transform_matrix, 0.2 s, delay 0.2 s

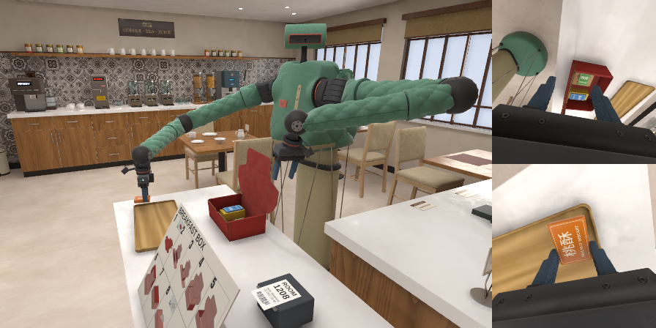R 873 -243 918, 0 -1 -100, -45 -89 0, 51. L 582 367 1125, 3 -22 -97, 96 -26 9, 60. Base. Camera 1375 1091 1499, -62 -73 -29, -76 65 0
right matrix: 0.893 -0.449 0.003 0.873 -0.449 -0.893 -0.005 -0.243 0.005 0.004 -1.000 0.918; gripper: 0.051
left matrix: 0.271 0.962 0.033 0.582 0.940 -0.257 -0.224 0.367 -0.206 0.092 -0.974 1.125; gripper: 0.060
base: 0.000 0.000 0.000

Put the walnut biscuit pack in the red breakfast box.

right matrix: 0.897 -0.441 0.001 0.856 -0.441 -0.897 -0.006 -0.217 0.003 0.005 -1.000 0.924; gripper: 0.045
left matrix: 0.271 0.962 0.033 0.583 0.940 -0.257 -0.223 0.366 -0.206 0.092 -0.974 1.125
